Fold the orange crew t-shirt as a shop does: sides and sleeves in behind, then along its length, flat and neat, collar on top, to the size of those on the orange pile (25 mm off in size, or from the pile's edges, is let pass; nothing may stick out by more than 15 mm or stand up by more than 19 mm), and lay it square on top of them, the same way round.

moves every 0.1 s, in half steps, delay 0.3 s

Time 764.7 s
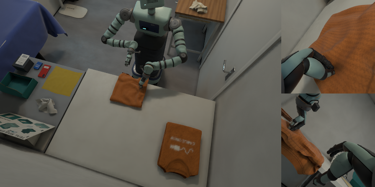C566 R473822465477568430479427435070t512498605i518580606m504581605e417813534 L505827411500600500550500587000t513466604i517456605m504455604e588778453

R504510509477500508500
R501512505477500508500
R500514504475502507500
R501516505474502508500
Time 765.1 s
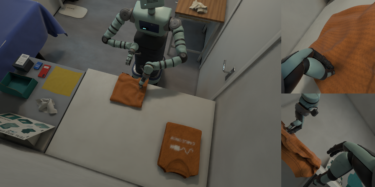C566 R474824467474553419483415450070t512498605i518580606m504581605e417815535 L505827411500600500550500587000t513466604i517456605m504455604e588778453

R502516504476500509500
R502514504477498508500
R501514505475500507500e513510498
R501514505477500508500
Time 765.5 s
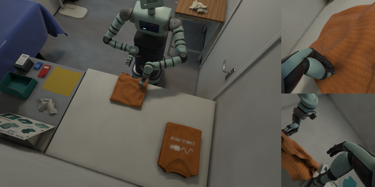C566 R474827468470535411489406467070t512498605i518580606m504581605e420818537 L505827411500600500550500587000t513466604i517456605m504455604e588778453

R501508503487500506500
hold
hold
R498500492498500499500t501496500i500504500m500504500
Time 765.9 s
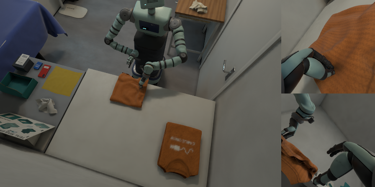C566 R474830468469519407494402482070t512498605i518580606m504581605e422820537 L505827411500600500550500587000t513466604i517456605m504455604e588778453

R493504480t501491498i500510498m500510499
R491506476t501486495i500514495m500514497
R491504479497500501500t500489495
R491504479
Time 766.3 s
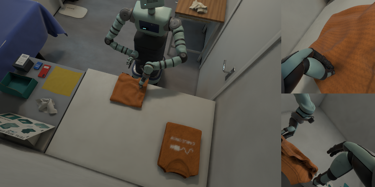C566 R473831467469516406495401484074t513496605i518583606m504583605e423821537 L505827411500600500550500587000t513466604i517456605m504455604e588778453

R492504477
R492504477498500499500
R491504479
R493502480499500502500e503492483
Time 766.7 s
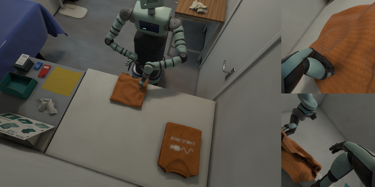C566 R471832461469515406495401486081t513484600i518595601m504595603e424820535 L505827411500600500550500587000t513466604i517456605m504455604e588778453

R493498480
R493496480
R493496480
R493498480
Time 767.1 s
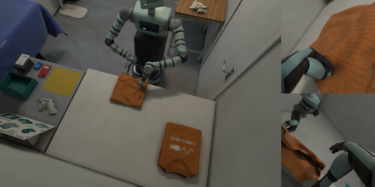C566 R469834456469514406495401487081t513483600i518595601m504595602e424820533 L505827411500600500550500587000t513466604i517456605m504455604e588778453

R493498480
R493496480498500499500
R494496478
R493498480499500502500
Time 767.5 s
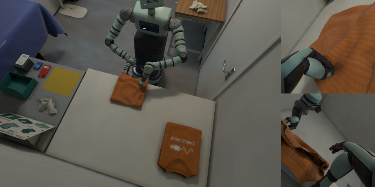C566 R468833452469514406495401487081t513483600i518595601m504595602e425818530 L505827411500600500550500587000t513466604i517456605m504455604e588778453

R495498481
R495496481
R493496480e505490482
R493496480
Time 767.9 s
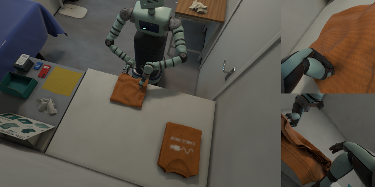C566 R466834446469512406496401488081t513483600i518595601m504595602e426818528 L505827411500600500550500587000t513466604i517456605m504455604e588778453

R495496481
R497496489
hold
R499498502
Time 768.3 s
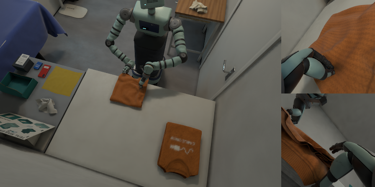C566 R465833441469512406496401488081t513483600i518595601m504595602e427816525 L505827411500600500550500587000t513466604i517456605m504455604e588778453

hold
R500498500497500501500
R502498501492500502500
R503500502486500504500
R502502501483500506500
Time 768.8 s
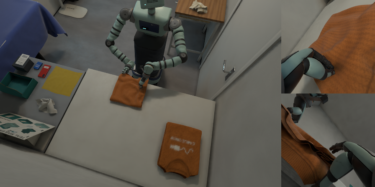C566 R464833440469512406496401488081t513483600i518595601m504595602e427816525 L505827411500600500550500587000t513466604i517456605m504455604e588778453

R502502501483500506500
R501502503484500504500
R501502503483500506500
R503500502483500506500
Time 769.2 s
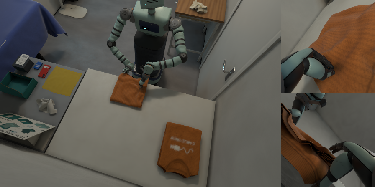C566 R464834440469501405499400499081t513483600i518595601m504595602e430818525 L505827411500600500550500587000t513466604i517456605m504455604e588778453

R503500502485500505500
R502500501491500504500
hold
hold
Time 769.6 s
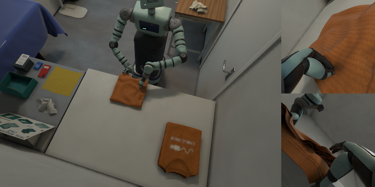C566 R465834440469487406504401512081t513483600i518595601m504595602e435821524 L505827411500600500550500587000t513466604i517456605m504455604e588778453

hold
R499496502t500503502i500496502m500496502
Rt500508505i500491505m500490503
Rt500511504i500489504m500488502
R500494500497500501500t500511503i500489503m500489501
Rt500510501i500491501m500489500
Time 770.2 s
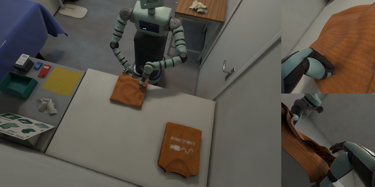C566 R465834440469484406505401515081t513484600i518595601m504595603e437822524 L505827411500600500550500587000t513466604i517456605m504455604e588778453

Rt500504500i500489500m500487500
R501494503t500502500i500488500m500488500
Rt500502500i500488500m500488500
Rt500508500i500488500m500489500
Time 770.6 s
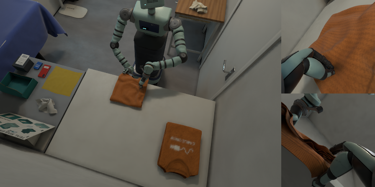C566 R465834440469483406505401516072t513496604i518581605m504581605e437822524 L505827411500600500550500587000t513466604i517456605m504455604e588778453

R500494500t500513500i500495500m500495500
Rt500513500i500495500m500496500
R501494503t500513500i500497500
R501494503t500506500i500493499m500496500
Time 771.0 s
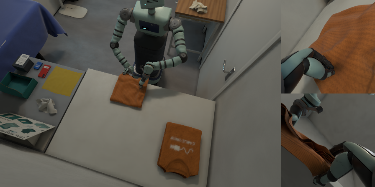C566 R465834440469483406505401516053t513500604i518567605m504566605e437822524 L505827411500600500550500587000t513466604i517456605m504455604e588778453

Rt501513499i500488498m500493499
R500494500t501519496i500483496m500489498
Rm500490498
R501494503t500508498i500492499m500493499
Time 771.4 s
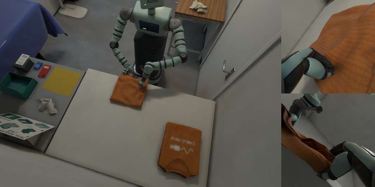C566 R465833440469483406505401516034t513515604i518561605m504562605e437822524 L505827411500600500550500587000t513466604i517456605m504455604e588778453

Rt500499500i500497500m500496500
R499496502t500496502i500498501m500498501
R500494500503500499500m500498501
Rt500497501
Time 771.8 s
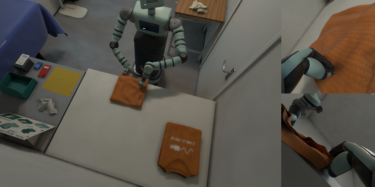C566 R465832440469483406505401516008t513530602i518549603m504551603e436822524 L505827411500600500550500587000t513466604i517456605m504455604e588778453

R499496502m500498500
R499494502i500499500m500498500
hold
R502496501501500498500t499499500
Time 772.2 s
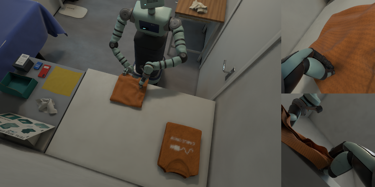C566 R465832440469484406505401515011t513525604i518548604m504549605e435821524 L505827411500600500550500587000t513466604i517456605m504455604e588778453

hold
hold
hold
R499496502502500501500t500505499i500497499m500498499
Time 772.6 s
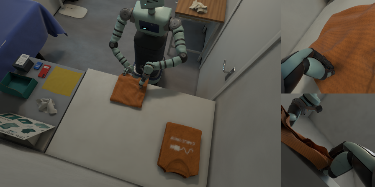C566 R465831440469485406504401514012t513524604i518548605m504548605e435821524 L505827411500600500550500587000t513466604i517456605m504455604e588778453

R499494502504500500500t501513497i499492497m500495498
Rt502521493i499487495m500493497
R500494500503500499500t502520493i499487495m500493497
R500494500505500499500i499486494m500493497
R499496502505500499500t502518493m500492497
